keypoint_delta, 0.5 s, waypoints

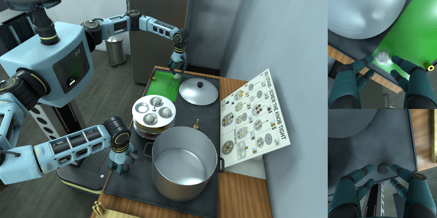R -117 690 331, 0 100 0, -51 0 -86, 35, tips 19 -26 131, 19 26 131, -19 26 131, -19 -26 131. L 117 691 955, 0 100 0, -91 0 -42, 37, tips 19 27 131, 19 -27 131, -19 -27 131, -19 27 131. Base. Camera 1556, 4 74 67, 100 -5 0

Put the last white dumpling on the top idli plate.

R500500500502500504498500496t500500500i500500500m500500500r500500500 L501537499t500500500i500500500m500500500r500501500 B500500500
